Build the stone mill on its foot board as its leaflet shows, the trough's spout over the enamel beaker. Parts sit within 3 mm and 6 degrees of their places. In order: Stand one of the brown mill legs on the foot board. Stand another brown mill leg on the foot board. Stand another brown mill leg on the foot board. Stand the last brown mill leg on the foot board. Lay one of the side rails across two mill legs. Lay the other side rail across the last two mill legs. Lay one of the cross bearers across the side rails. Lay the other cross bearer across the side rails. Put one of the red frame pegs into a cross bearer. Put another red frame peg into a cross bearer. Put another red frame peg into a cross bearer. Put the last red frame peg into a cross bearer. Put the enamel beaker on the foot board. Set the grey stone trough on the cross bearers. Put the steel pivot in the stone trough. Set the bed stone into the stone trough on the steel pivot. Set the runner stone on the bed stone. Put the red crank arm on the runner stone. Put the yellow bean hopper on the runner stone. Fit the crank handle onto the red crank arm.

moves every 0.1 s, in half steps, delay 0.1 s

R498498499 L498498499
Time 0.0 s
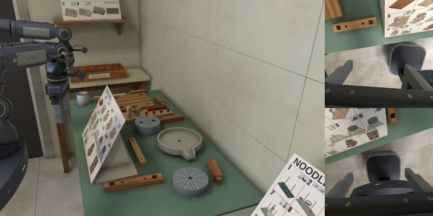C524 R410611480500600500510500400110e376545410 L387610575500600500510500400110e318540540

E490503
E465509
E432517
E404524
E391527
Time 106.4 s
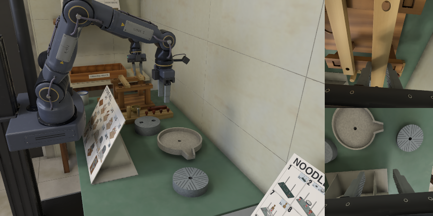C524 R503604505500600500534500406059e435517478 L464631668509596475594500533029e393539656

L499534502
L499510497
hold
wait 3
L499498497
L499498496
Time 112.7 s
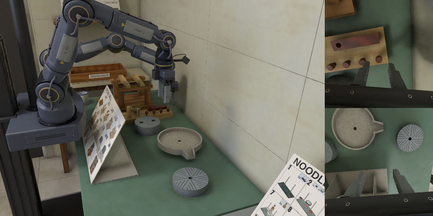C524 R503604505500600500534500406059e435516478 L511660627500600500600500509039e438571625

L497540501
L496550501
L496546499500500500461
L497530501
L497512501
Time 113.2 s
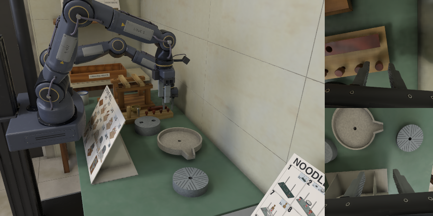C524 R503604505500600500534500406059e435516478 L511671626500600500600500509039e440577624

hold
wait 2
L498498499
hold
hold
L498466499
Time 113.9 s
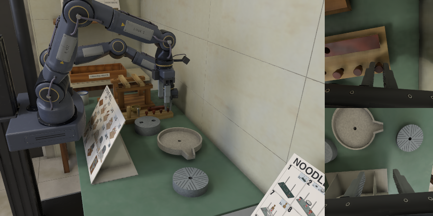C524 R503604505500600500534500406059e435516478 L511672627500600500600500509016e440579624

L495434502500502500500
L483412511500510500500e479438522
L467414520500518500500
L452420533500528500500
L438430541499534502500
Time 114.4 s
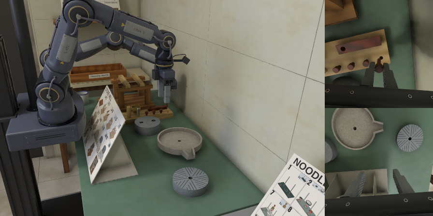C524 R503604505500600500534500406059e435516478 L508656629500600500600500501016e435565628

L432438545497534501500
L430438547498536499500
L430440547500536500500
L427438548502536501500
L428440546499536502500
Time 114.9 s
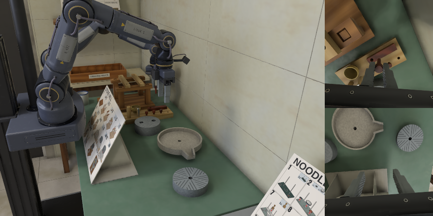C524 R503604505500600500534500406059e435516478 L491638641501600500595499469016e419546640

L430440547499536502500
L433442544499536502500e433466527
L439452539500532500500
L453482530500522500500
L470510519500514500500
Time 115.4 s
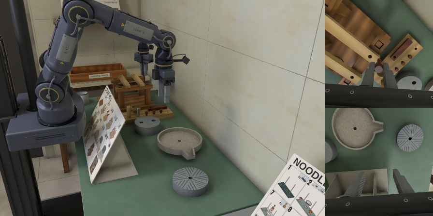C524 R503604505500600500534500406059e435517478 L473624653500600500580500440016e400534647

L486518508
hold
L498500499
hold
hold
hold
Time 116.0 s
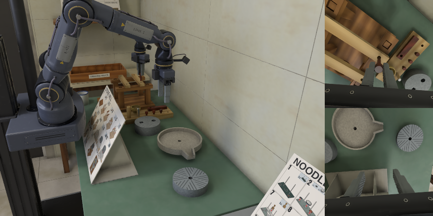C524 R503604505500600500534500406059e435517478 L469625655500600500576500435016e398534648

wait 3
L500502500
L502504501502500501500
L501506503
L499508502502500501500
L498508499
L496508499
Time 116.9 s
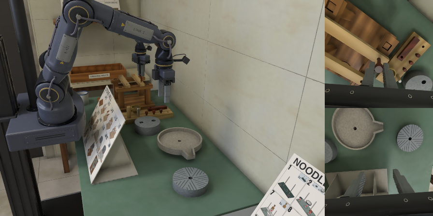C524 R503604505500600500534500406059e435517478 L470627656500600501576501435016e399535648

L496510499
L498512499
L498512499
L498510499
L498510499
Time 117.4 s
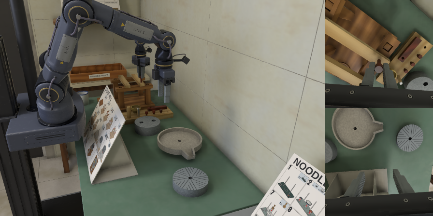C524 R503604505500600500534500406059e435517478 L470630656499600501576501435016e400536649

L498510499
L498510499
L496510499
L496510499
L498512499
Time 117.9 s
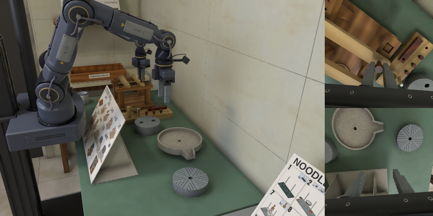C524 R503604505500600500534500406059e435517478 L470633655499600501576501435016e401537649

L498510499
L498510499
L498510499
L498510499
L498508499
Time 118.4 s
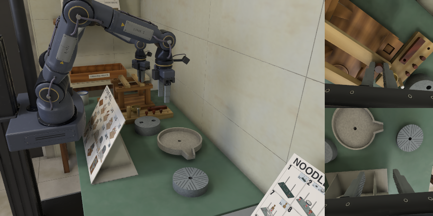C524 R503604505500600500534500406059e435517478 L469636655499600501576501435016e402538649

hold
hold
L498504499500500500518
L498500499
L498498499
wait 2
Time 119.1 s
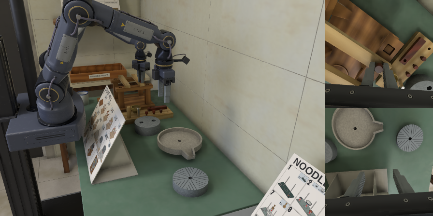C524 R503604505500600500534500406059e435517478 L469637655499600501576501435023e402539650

hold
hold
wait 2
L500466500
L503440497
L522452474500496500500
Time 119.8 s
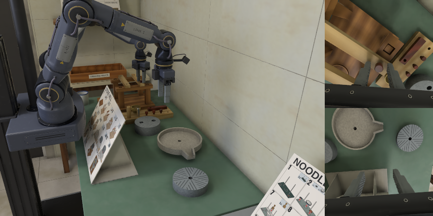C524 R503604505500600500534500406059e435517478 L470635655499600501576501435034e401538649

L541490451500492500503e535512485
L554526439500488500500
L556548440500486500500
L557556438500486500500
L557556438498486499500
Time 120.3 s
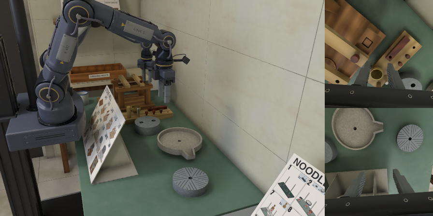C524 R503604505500600500534500406059e435517478 L481634644499600501581501442038e410540644

L555556437499486497500
L554558439501486498500
L553556443501486498500
L547556447498488499500
L529556466498492499500
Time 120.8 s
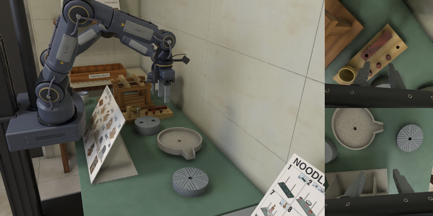C524 R503604505500600500534500406059e435516478 L496650627499600500588501453037e427554634

L513552483501496498500
L503530497501498498500e508526501
L498510499
hold
hold
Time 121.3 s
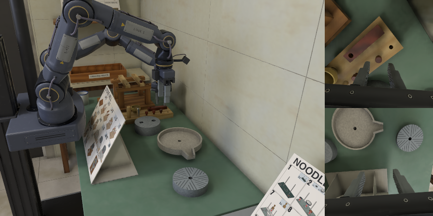C524 R503604505500600500534500406059e435516478 L500661623499600500590501457037e433563631

L497518501
L497540501
L497548501
L498544499501500498463
L498528499
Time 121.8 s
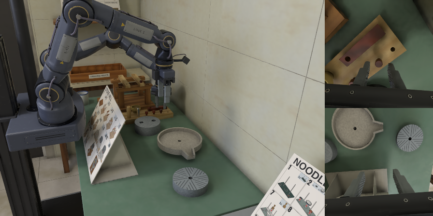C524 R503604505500600500534500406059e435517478 L500667623499600500590501457037e434567631

L496512501
L497502501
hold
hold
hold
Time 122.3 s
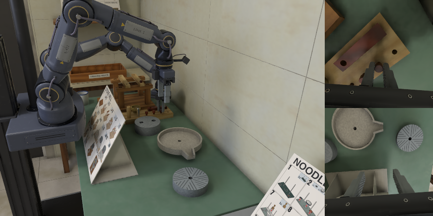C524 R503604505500600500534500406059e435516478 L500672623500600500590500457017e435569631

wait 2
L497464501
L497428501
L495402507500506500500
L489396513499514502500
L484392522499520502500e465446521
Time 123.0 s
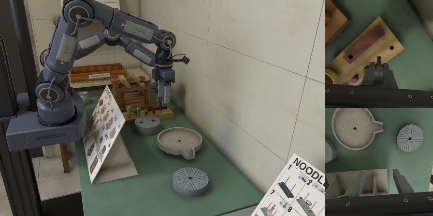C524 R503604505500600500534500406059e435516478 L500659623500600500589500455016e432561631

L479396528500522500500
L471406545500522500500
L462416556500522500500
L452434572500524500500
L444450584500524500500
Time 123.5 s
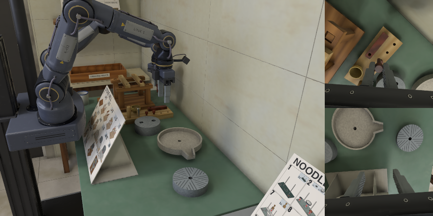C524 R503604505500600500534500406059e435516478 L494633633500600500579500439016e420546638

L441468585499522502500
L439476591499524502500e446490542
L438484592500524500500e446496542
L438486594500524500500e448496538
L438488592500524500500e452498533
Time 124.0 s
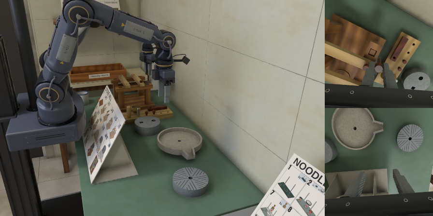C524 R503604505500600500534500406059e435517478 L479624656500600500563500423016e405540648

L442490589500522500500e457500529
L440488593502522501500e457504529
L441488591502524501500e461506526
L440488589500524500500
L444494582500520500500
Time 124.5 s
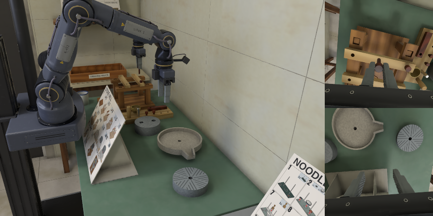C524 R503604505500600500534500406059e435516478 L463621681500600500545500411016e392540657

L460514558502514501500
L478532532502510501500
L489526513
hold
hold
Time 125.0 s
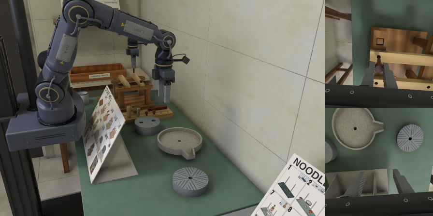C524 R503604505500600500534500406059e435517478 L455625695500600500534500406016e388543661

L499498497
hold
hold
L500500500
L502504501499500497500
L502508501
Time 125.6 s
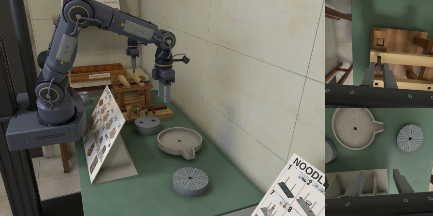C524 R503604505500600500534500406059e435516478 L455626695500600500534500406016e388543661

L500508500501500498500
L499508497
L499508497
L498510499
L498510499
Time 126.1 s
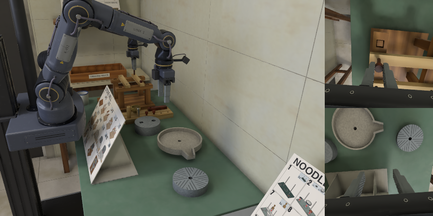C524 R503604505500600500534500406059e435516478 L455629695501600500534500406016e388544662

L498510499
L499510497
L499510497
L499510497
L498510499
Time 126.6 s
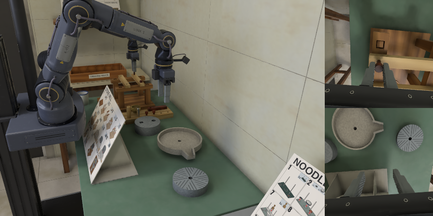C524 R503604505500600500534500406059e435516478 L455632695501600500534500406016e389545662

L498510499
L498510499
L499508497
L499510497
L498510499
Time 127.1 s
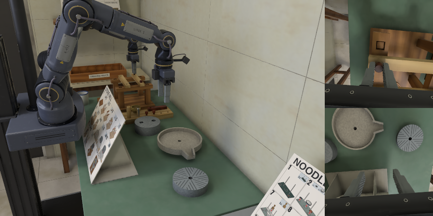C524 R503604505500600500534500406059e435516478 L455635695501600500534500406016e389546663

L498510499
L498510499
L499508497
L499504497
hold
hold
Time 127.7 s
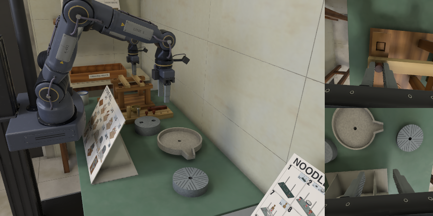C524 R503604505500600500534500406059e435516478 L455637695501600501534500406016e390547663

L499500497500500500518
L499498497
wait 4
L498498499
hold
hold
L498468499
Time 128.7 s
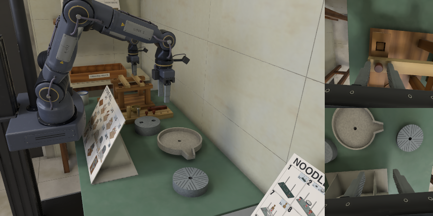C524 R503604505500600500534500406059e435516478 L455637695501600500534500406034e390547663

L500438494500502500500
L512436468500506500500
L525454439500510500500e504476482
L534482419500512500500e513486483
L539504412500514500500e523494485
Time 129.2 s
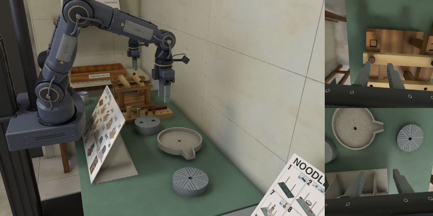C524 R503604505500600500534500406059e435516478 L458626689501600500530500405034e389541660

L542514409500516500500
L540516408500516500503
L538516407500516500500
L541516406500516500500
L539516410500516500500
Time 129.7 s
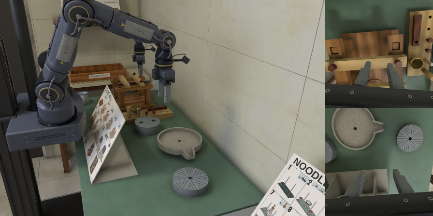C524 R503604505500600500534500406059e435517478 L469629665501600500516500401034e396540655

L539516410498516499500
L541516406498516499500e548518479
L542516409500516500500e551522476
L541522413500516500500
L537528416500514500500
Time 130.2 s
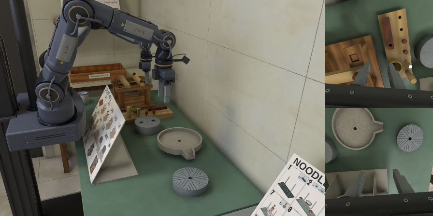C524 R503604505500600500534500406059e435516478 L480634640501600500501500400037e409543648

L534544419500516500500
L529558432500516500500
L520572450500516500500
L512578468498514499500
L506574485498510499500e528552500
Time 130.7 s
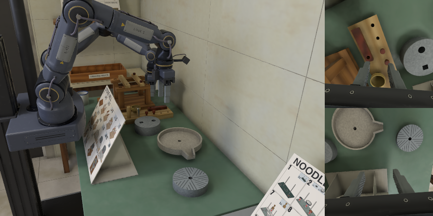C524 R503604505500600500534500406059e435517478 L489647621500600500487500401037e422552640

L502560494e518542502
L498532499501502498500e511522500
Le502508501
hold
hold
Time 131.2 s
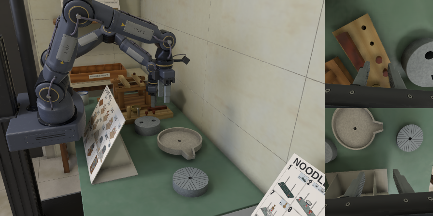C524 R503604505500600500534500406059e435517478 L490660619500600500482500402037e427560640

hold
hold
L498520499
L496540499
L496550501
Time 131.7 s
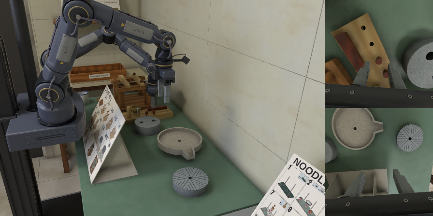C524 R503604505500600500534500406059e435517478 L490663619500600500482500402037e427561640

L497546501500500500463
L497530501
L498512499
hold
hold
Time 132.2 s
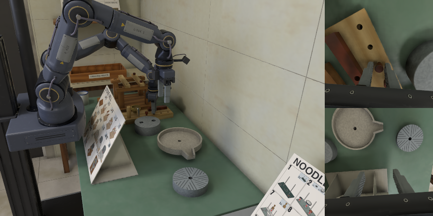C524 R503604505500600500534500406059e435517478 L490672619500600500482500402018e429567640

hold
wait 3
L498466499
L496434501500498500500
L484414509500494500500
L469412521500488500500
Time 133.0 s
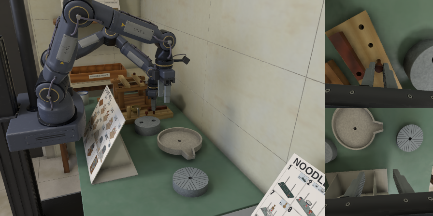C524 R503604505500600500534500406059e435517478 L490665619500600500482500402016e428562640

L452420533500480500500e445438529
L437430543500476500500
L432436547499476502500
L429438549499476502500
L430440547500476500500
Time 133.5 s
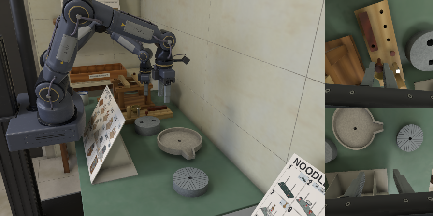C524 R503604505500600500534500406059e435517478 L477645628500600500499500400016e412545646

L430440547500476500500
L430440547499476502500
L430440547499476502500
L433442544500478500500
L441452540500480500500
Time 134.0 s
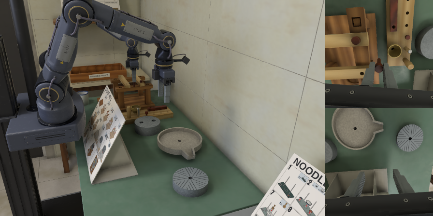C524 R503604505500600500534500406059e435517478 L458629641500600500522500402016e391529648

L455482530499484502500
L470512519499490502500
L484518509
hold
hold
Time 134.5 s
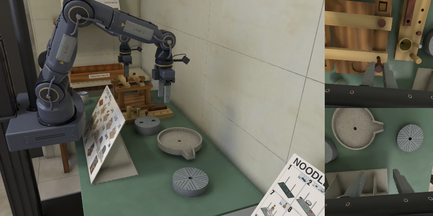C524 R503604505500600500534500406059e435517478 L448625648500600499533499406016e382525647

hold
L500500500
L500506500503500499500
L498510499
L498510499
L498510499
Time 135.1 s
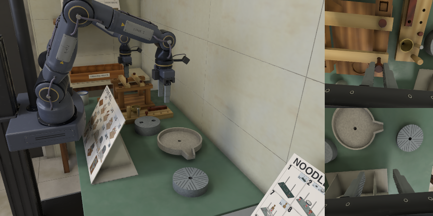C524 R503604505500600500534500406059e435517478 L448627648500600501533501406016e382525647

L498510499
L496510499
L498512499
L498510499
L498510499
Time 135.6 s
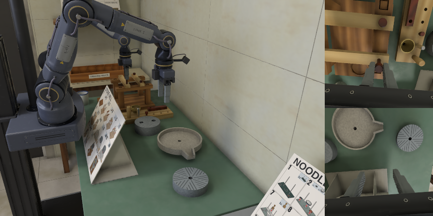C524 R503604505500600500534500406059e435517478 L448630648500600500533500406016e384526648

L498510499
L498510499e505510508
L498510499e504510508
L498510499e506508507
L498510499
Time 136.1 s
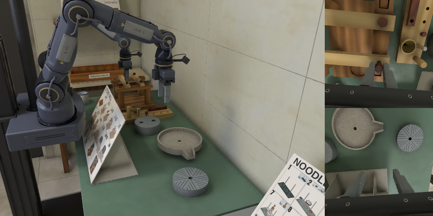C524 R503604505500600500534500406059e435517478 L448633648500600500533500406016e385528649

L498510499
L498510499
L498510499
L498510499
L498510499
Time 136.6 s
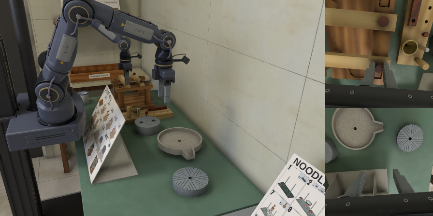C524 R503604505500600500534500406059e435517478 L448636648500600501533500406016e386529650

hold
hold
L498500499500500500518
L498498499
hold
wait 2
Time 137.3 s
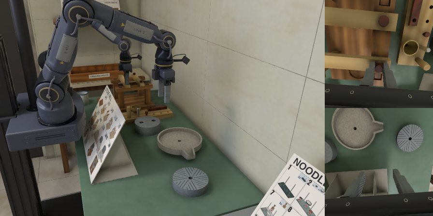C524 R503604505500600500534500406059e435517478 L448637648500600501533501406016e387529650

hold
hold
hold
L498466499
L502440494
L520454473500504500500
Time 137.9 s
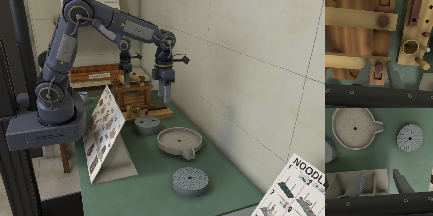C524 R503604505500600500534500406059e435517478 L448635648500600501533501406034e385528649

L543488452500508500503
L555526442500512500500
L559548438500514500500
L557556438500514500500e577548498
L557558438500514500500e579552495
